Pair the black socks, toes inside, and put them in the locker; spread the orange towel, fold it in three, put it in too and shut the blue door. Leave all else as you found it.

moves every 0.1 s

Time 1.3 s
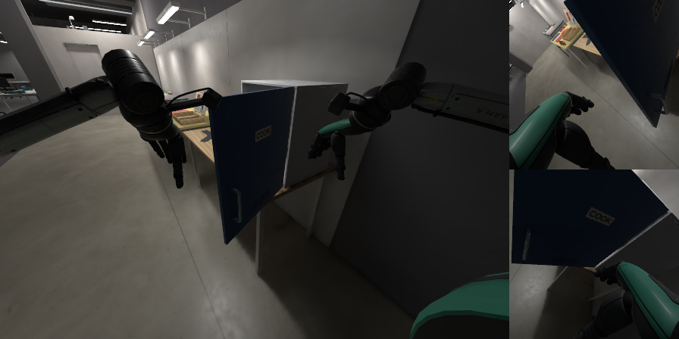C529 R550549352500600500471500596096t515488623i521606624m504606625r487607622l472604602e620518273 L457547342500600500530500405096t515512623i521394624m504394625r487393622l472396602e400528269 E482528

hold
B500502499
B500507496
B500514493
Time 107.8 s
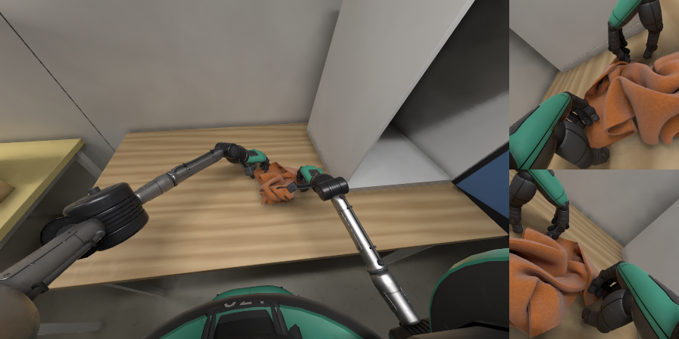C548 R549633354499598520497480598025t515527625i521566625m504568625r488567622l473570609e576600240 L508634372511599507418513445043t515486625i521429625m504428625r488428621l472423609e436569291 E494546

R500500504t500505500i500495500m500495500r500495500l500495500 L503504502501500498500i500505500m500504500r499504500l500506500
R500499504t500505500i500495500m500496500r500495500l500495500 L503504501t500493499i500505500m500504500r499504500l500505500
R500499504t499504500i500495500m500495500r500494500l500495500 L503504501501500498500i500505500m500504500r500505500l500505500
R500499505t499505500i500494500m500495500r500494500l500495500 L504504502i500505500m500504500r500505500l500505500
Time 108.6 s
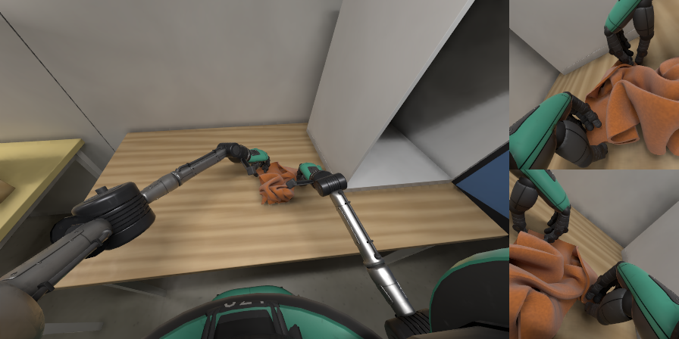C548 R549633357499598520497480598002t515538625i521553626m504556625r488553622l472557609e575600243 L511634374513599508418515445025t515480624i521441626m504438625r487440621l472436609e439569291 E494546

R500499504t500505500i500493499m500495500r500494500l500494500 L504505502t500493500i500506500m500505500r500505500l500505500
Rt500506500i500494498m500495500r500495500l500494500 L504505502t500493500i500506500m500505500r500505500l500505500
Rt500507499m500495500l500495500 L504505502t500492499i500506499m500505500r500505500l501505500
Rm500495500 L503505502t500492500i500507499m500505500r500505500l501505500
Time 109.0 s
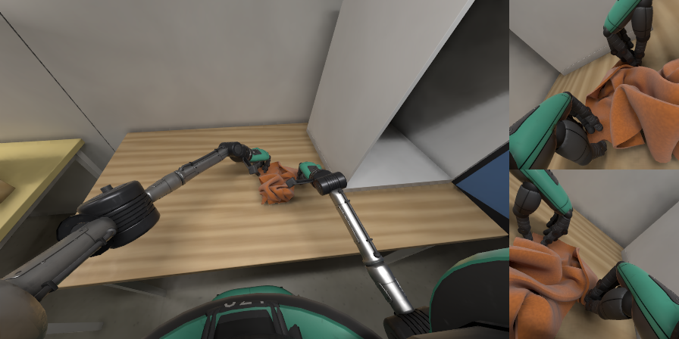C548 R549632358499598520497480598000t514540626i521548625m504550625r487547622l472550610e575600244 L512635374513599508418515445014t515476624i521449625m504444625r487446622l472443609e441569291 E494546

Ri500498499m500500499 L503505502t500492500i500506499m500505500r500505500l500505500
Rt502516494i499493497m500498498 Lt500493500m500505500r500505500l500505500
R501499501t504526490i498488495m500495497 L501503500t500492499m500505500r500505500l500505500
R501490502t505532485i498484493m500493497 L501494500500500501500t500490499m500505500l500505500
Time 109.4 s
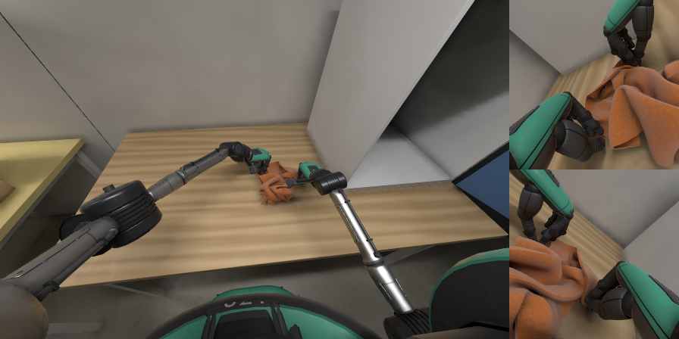C548 R549632358499598520497480598000t512542625i519547624m504550625r488547622l472549610e575600244 L512635374513599508418515445002t514469625i521455624m504449626r487452622l472449609e442568291 E494546

R500480502 L502483501m500505500
R500471502m501493496 L503472502499500501500t500494500e491486507
R500468502 L502468502t500494500
R500465505 L504464503499500501500t501493500
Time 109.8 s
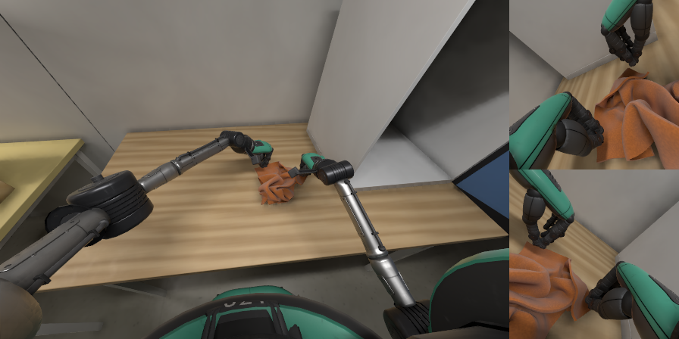C548 R549620359499598520497480598000t511544624i520547624m503550625r488547622l472549610e576599246 L513623375511599507418513445000t514464625i521453624m504454626r487453622l472451609e439564294 E494546

R499466506 L505466503t501492499
R499478504 L504477502t501496499i500497501m500496500r500496500l500496500
R500492502t504506498i501500500m501499500r500504500l501504500 L501491501i500497501
hold
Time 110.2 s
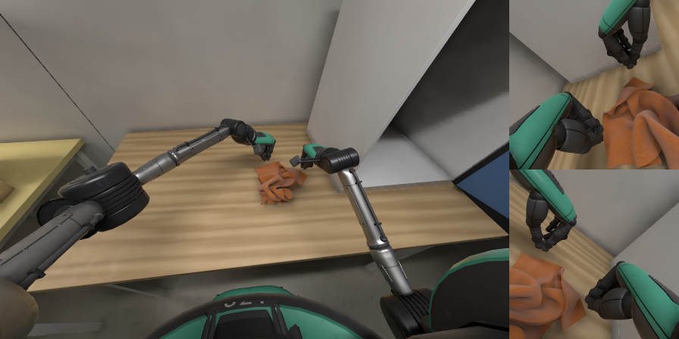C548 R549613360499598520497480598000t512543624i521549625m504551625r488549622l473551610e576599251 L515616376510599507418512444000t515461625i521450625m504450626r487450622l472448609e438560295 E494546

Rt504505499 Lt501492497i499502499m500501499
Rt502504498i500499499l500501500 Lt501491497i499504498
Rt502502499i500500499m500499499 Lt501488496i499505498m500503499
Lt501495499i500501500m500500499
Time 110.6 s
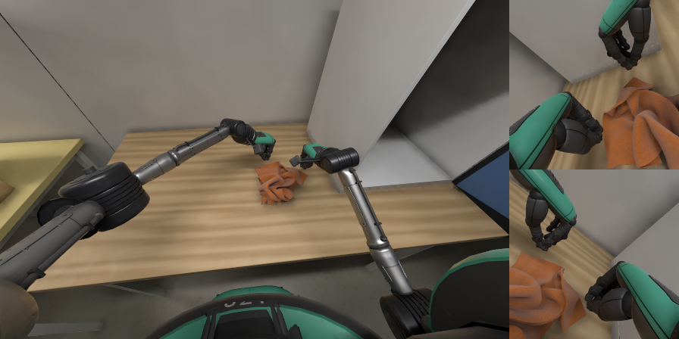C548 R549613360499598520497480598000t513542624i522551625m504551625r488551622l473553610e576599251 L515616376511599507418512444000t514460624i520452625m504451625r487449622l472447609e438560295 E494546

Rt502504498i500498499
Rm500498500 Lt502496499i501500500m500499500
Rt501505499
Rm500498499
Lt501497499
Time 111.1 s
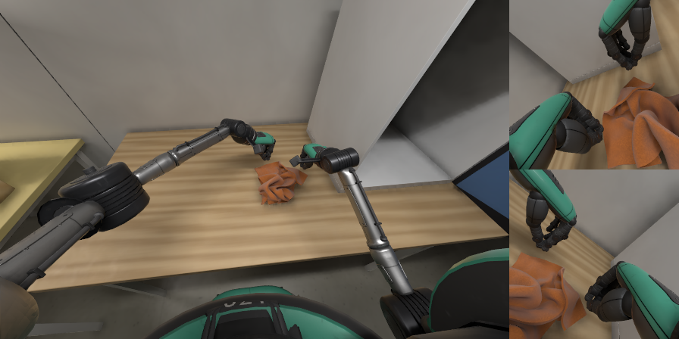C548 R549613360499598520497480598000t513542624i522551625m504551626r488551622l473553610e576599251 L515616376511599507418512444000t514460624i521451625m504450625r487449622l472447609e438560295 E494546

Ri499498500 Li500500499
Lt501497499
Rt502504498
Rt502503499i500498500 Li500499500
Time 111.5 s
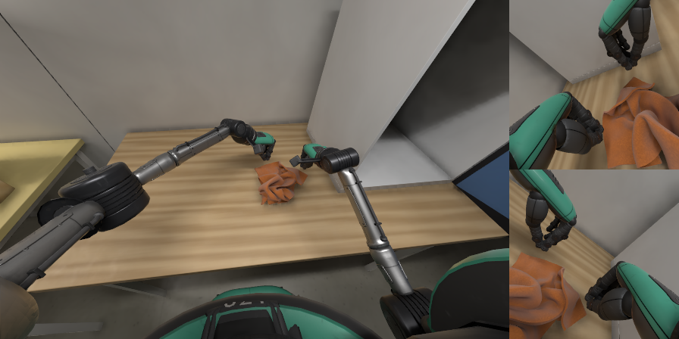C548 R549613360499598520497480598000t513543624i521551626m504551625r488551622l473553610e576599251 L515616376511599507418512445000t514461625i521452625m504450625r487449622l472447609e438560295 E494546

Rm500499500
hold
Rt501503499
Rt501502499i500501500
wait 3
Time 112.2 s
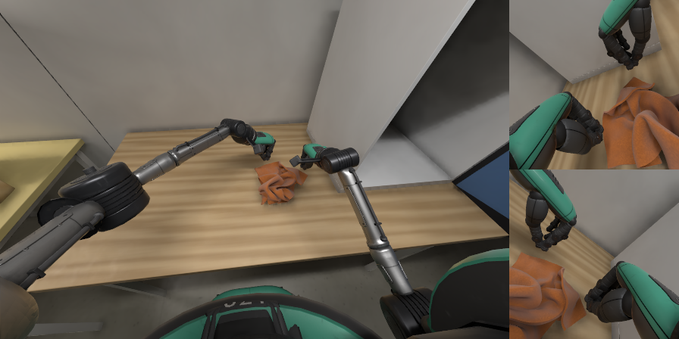C548 R549613360499598520497480598000t513541624i521548625m504550625r488551622l473553610e576599251 L515616376511599507418512444000t514461625i521452625m504450625r487449622l472447609e438560295 E494546

Li500498500
hold
Lt501497498
hold
Lt501496498m500501500
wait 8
Rt501503499
Ri501503501
Li501498500
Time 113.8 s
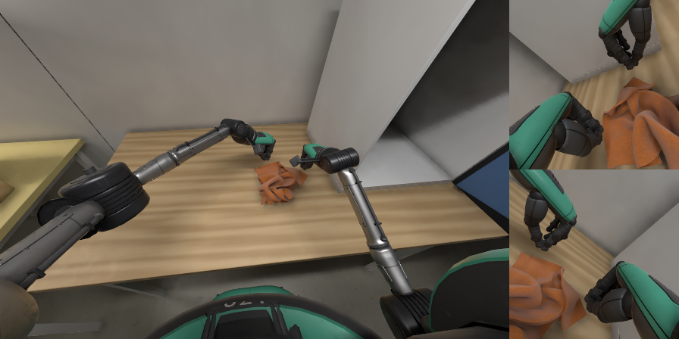C548 R549613360499598520497480598000t513541624i522549625m504550625r488551622l473553610e576599251 L515616376511599507418512444000t514461624i521452625m504451625r487449622l472447609e438560295 E494546

hold
Rt501503499
Ri500501500 Li500498500
Rt501503499 Li500498500
Li500498500
hold
Rt501504499
hold
hold
Rt501503499
hold
hold
hold
Rt501504499
hold
hold
Rt501503499
hold
hold
hold
hold
hold
hold
hold
hold
hold
hold
hold
Lt500496499
hold
hold
hold
hold
hold
hold
hold
hold
hold
Lt501496499
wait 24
Ri501503500
Li500499500
hold
hold
hold
hold
hold
hold
hold
hold
hold
hold
hold
Li500498500
hold
R500500499500501500500t501501499i501506501m500501500r500502500l499502500 L500500500500498500500t501499499i501492502m500498500r500498500l500498500
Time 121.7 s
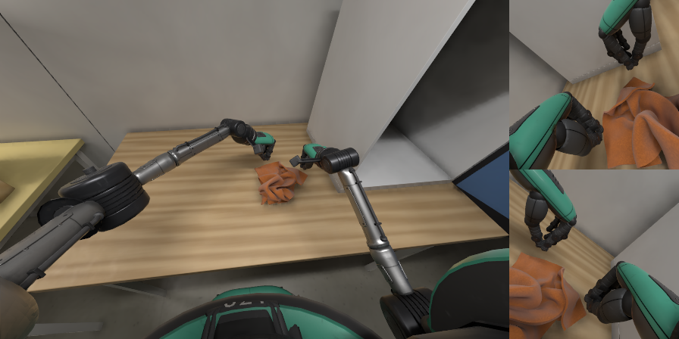C548 R549613360499598520497480598000t513541624i522549625m504550625r488551622l473553610e576599251 L515616376511599507418512444000t513461624i521452625m504451625r487449622l472447609e438560295 E494546

R501502498500502500500t501491500i502513502m500511501r499511501l499507501 L500502501499492501500t501509501i502486503m500489502r499488501l497489502
R501504498500503500500t500479501i502524502m500521501r500521500l500517501 L499504501498487501500t501523501i501473502m500478502r500477501l499477501
R501505498500503500500t500475500i501526501m500523500r500523499l500522500 L499504501498486501500t500526501i500472501m500476501r500475500l500477500
R500506498500503500500t500482500l500516499 L499504501498486501500m500484499r501484499
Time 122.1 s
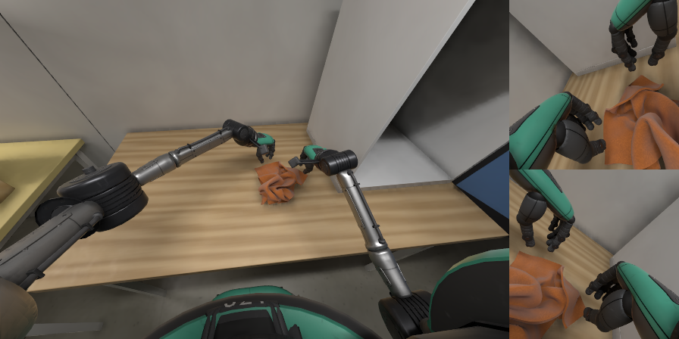C548 R549614360500598520500480598029t513524625i524568628m504568626r487569622l472568611e575599250 L514617376508599506427510433033t514479625i522430628m504432627r487429623l470428611e437560295 E494546

R500506497500503500500t501491499i498511498m500508499l501508499 L500504501498486502500t500509499i499488498m500488498r501490499l501490499
R501506497499503500500t501498500i498504499r500503500l501505499 L500504501498485502500i500495498l501494499
R501505497499503500500 L499504501498485502500i500498499r500497500
R501505497500504500500m500501500l500503500 L499504501498485501500t501500500
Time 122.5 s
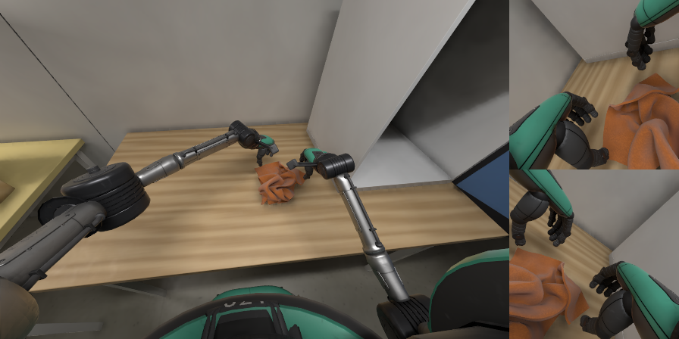C548 R550616359501598519504481598046t514516624i522578626m504576625r487577621l473577609e574600248 L514619377506600504440507420052t514487624i521419626m504421625r488420622l472418609e439560295 E494546

R501505498500504500500 L499504501498486501500i499501500e506498502
R501505498500503500500t501501500i499499499 L499504501498486501500
R501505498500503500500 L499504501497486502500t500499500
R500506497500503500500 L499505501497485502500
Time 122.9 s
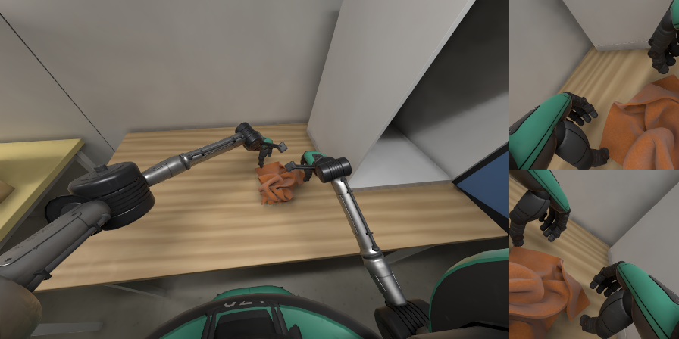C548 R550619358502598519509481598046t514516624i521577626m504577625r487577621l473579609e572600246 L513621377504600502458503409053t515487624i521420626m504420625r488419622l472417609e442560296 E494546

R501506497500503500500 L499504501498485502500
R501505497500503500500 L500504501498486501500
R501505498500503500500 L499504501498486501500
R500505498500503500500 L499504501498486502500
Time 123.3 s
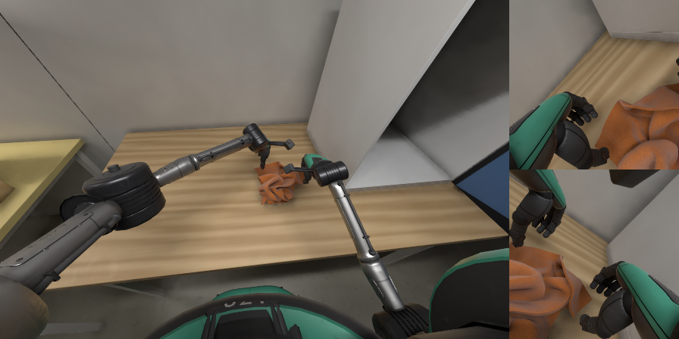C548 R550621357502598519514481597045t515517624i521577625m504577625r487577621l473579609e571601245 L513623377501600498480498402052t515487624i521420626m504420625r488419622l472417609e447560296 E494546

R501505498499504500500e500500498 L499504501498485502500e515492503
R501504498e503500500 L499503501498488501500e512490504
R501502499e503500500 L499501501499494501500
Re501500499
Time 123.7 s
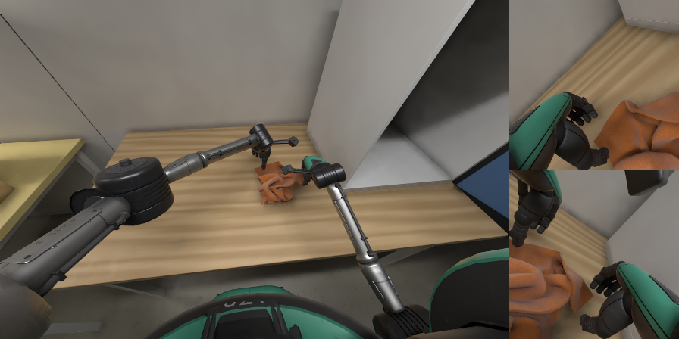C548 R551623356503598518517482597045t515517624i521577625m504577625r487577621l473579609e571601244 L512624378500600495496495400052t515487624i521420626m504420625r488419622l472417609e451558296 E494546

hold
hold
R500510501 L501510501
R501520502 L502519503
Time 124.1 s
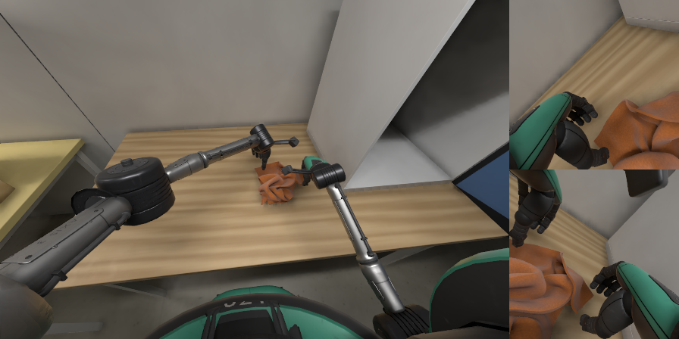C548 R551623356503598518517481597045t515517624i521577625m504577625r487577621l473579609e571601244 L512625378500600496496496400052t515487624i521420626m504420625r488419622l472417609e453558296 E494546

R501523502 L502523503
R500520502 L502519502
R499516501 L501516501
R499512500 L500512500
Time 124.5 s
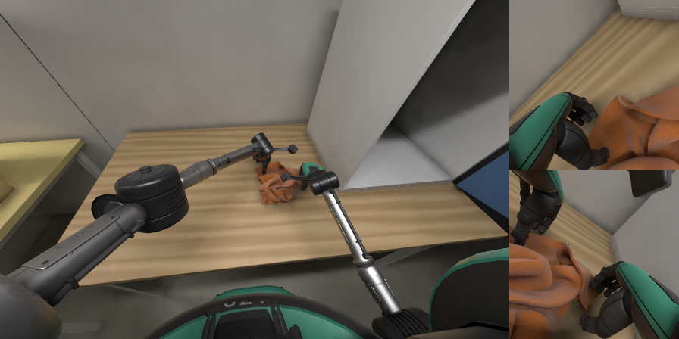C548 R551633357503598518517482597045t515517624i521577625m504577625r487577621l473579609e570601243 L513634379500600495496495400052t515487624i521420626m504420625r488419622l472417609e459561294 E494546

R500507500 L500506500
hold
R500500500 L499502500
Li501500500
R500500500 Li501499500
R500502500
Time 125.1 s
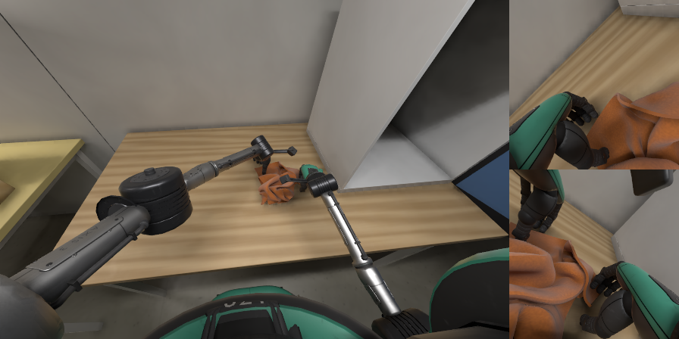C548 R551635357503598518517482597045t515517624i521577625m504577625r487577621l473579609e570601243 L513636379500600496496496400052t515487624i521420625m504420625r488419622l472417609e460561294 E494546

R500503500
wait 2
Lt501500501
Li500499500
Rt500502500i500498500m500497500r500497500l500499500 L500502500t500497500i500502500m500502500r500503500l500504500
R501502501t500504500i500496500m500495500r500495500l500496500 Lt500495500i500505500m500505500r500505500l500506500
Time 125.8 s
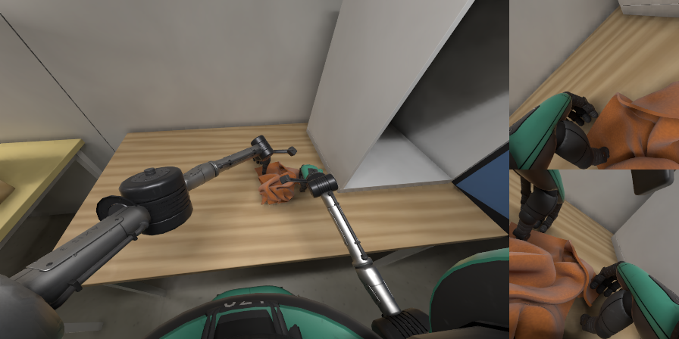C548 R551635357503598518517482597043t515517624i521576625m504576625r487576622l473579609e570601243 L513636379500600496496496400050t515486625i521420625m504421625r488421622l472419609e460561294 E494546

R501501501i500496500m500495500 Lr500505500
R501501502501501499500t500504500i500496500m500495500r500495500l500496500 L500502499499500500500t500495500m500505500r500505500l500506500
R501501503t500504500i500496500m500495500r500495500l500496500 L500502497t500495500i500505500m500505500r500505500l500506500
R500502503502500500500i500496500m500495500r500495500l500496500 L500503496498500500500i500505500r500505500l500506500
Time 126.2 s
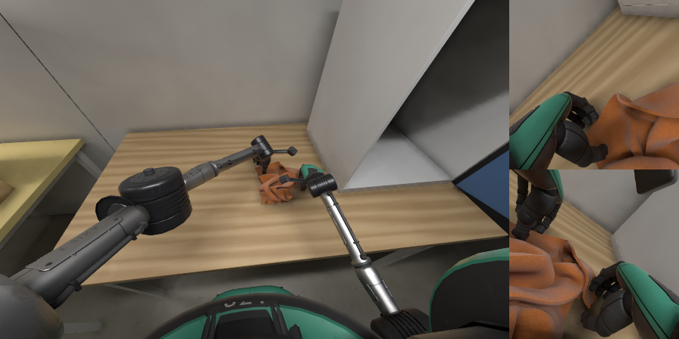C548 R551635358504598519518481597034t515521624i521571625m504569625r487570622l473573609e569601243 L513636379500600495496495400040t514481625i521424625m504427625r488427622l472427609e460561294 E494546

R500502504t500504500i500496500m500495500r500495500l500496500 L499503496t500495500i500505500m500504500r500505500l501506500
R501502504t500504500i500496500m500495500r500495500l500496500 L499503496t501495500i500505500m500504500r500505500l501505500
R501503504501500499500i500496500m500495500r500495500l500495500 L499503496498500500500t501495500i500505500m500504500r500505500l500505500
R501503504502500499500t500504500i500496500m500495500r500495500l500495500 L499503496t500495500i500505500m500505500r500505500l500505500
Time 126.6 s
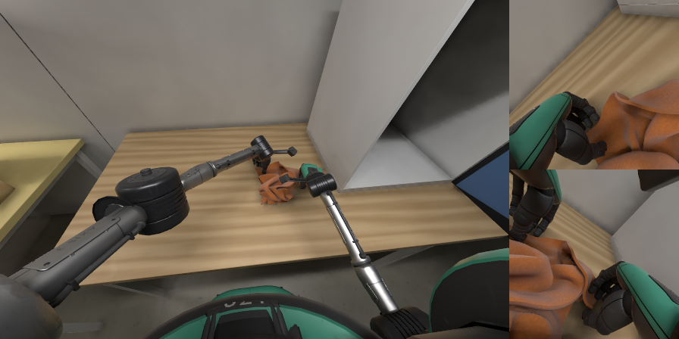C548 R551635359504598521517479596025t515525624i521566625m504563625r487564622l472568610e569601244 L513635378500600494496494400031t515476625i521427626m504432625r488433622l472433609e458561294 E494546

R501503504t500504500i500496500m500495500r500495500l500494500 L499503495t500494500i500506500r500505500l500505500
R501503504i500496500m500495500r500495500l500494500 L500504495498500501500t500494500i500506500m500504501r500505500l500505500
R501504504t500504500i500496500m500495500r500495500l500494500 L500504496t500494500i500506500m500505501r500505500l500505500
R501504504t500504500i500496500m500494499r500495500l500494500 L499504496t500494500i500506500m500505500r500505500l500505500
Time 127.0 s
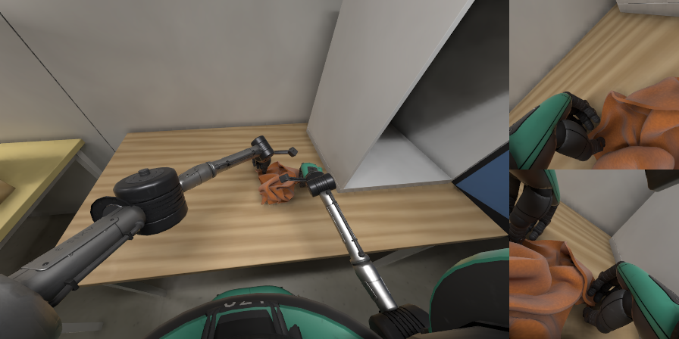C548 R551635360504598522517478596015t515529624i521561625m504557626r487558622l472561610e569601245 L513635376500600493496493400020t515470625i521432626m504437626r488439622l472440609e458562294 E494546

R501504504t500504500i500496500m500494499r500495500l500494500 L499504495t500494499i500507499m500506499r500505500l500505500
R501504504t500504501i500496501m500495500r500495500l500494500 L499504495t501494499i500507499m500506499r500505500l500505500
R501504504t500504500i500496500m500495500r500495500l500494500 L499504495t500494500i500507500m500506500r500506500l500505500
R501505504t500505500i500495500m500495500r500495500l500494500 L499504496m500505500r500506500l500505500
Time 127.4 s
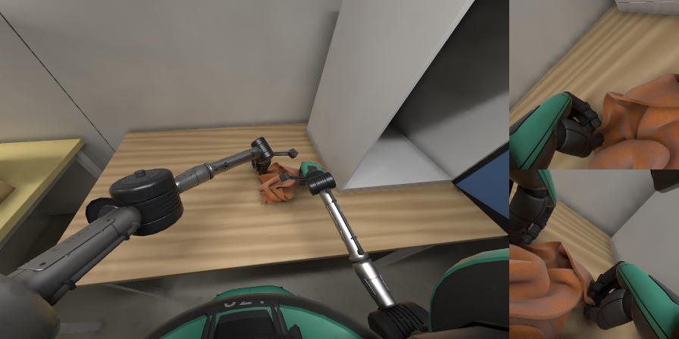C548 R552635362504598522517478596006t515532625i521555625m504552626r487552622l472553610e569601246 L513636375500600493496493400006t515463624i521439626m504443626r488446622l472446609e455562294 E494546

R501505504t500507500i500494500m500494500r500495500l500494500 L499504496t500496500i500505500m500506500r500506500l500505500
R501505503 L499504496t500495500i500507500m500506500r500506500l500505500
Rt500507500i500494499 L500504496t499494500i500507499m501507499
Rt500510497i500494498m501496498 L500504497i500508500m501508499
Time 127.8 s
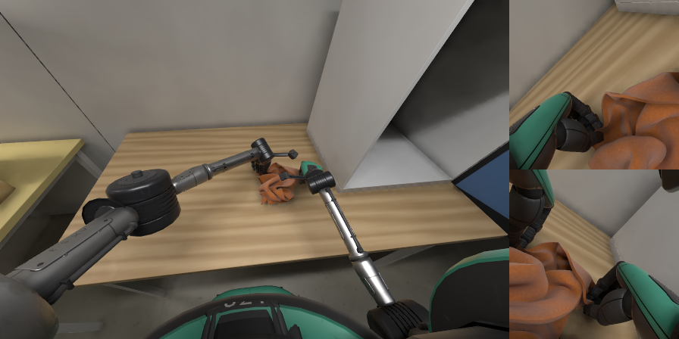C548 R552635363504597522517478596001t515534626i521551626m503549627r487548622l472549610e569601247 L513635374500600493496493400001t515461625i522443627m503447627r487452622l472451609e454563295 E494546

R501504501t501522493i499489496m501493497 L500503498t500497499i499509498m501504498
R501495501498500500500t503531487i499484493m501491495 L500495498500500500500i499509498
R501484502497500501500t503533485i498482492m501490494 L499484498502500500500t500490497m500506497e485494504
R501473503 L499473498t501478492i499511495m500508496e482490506
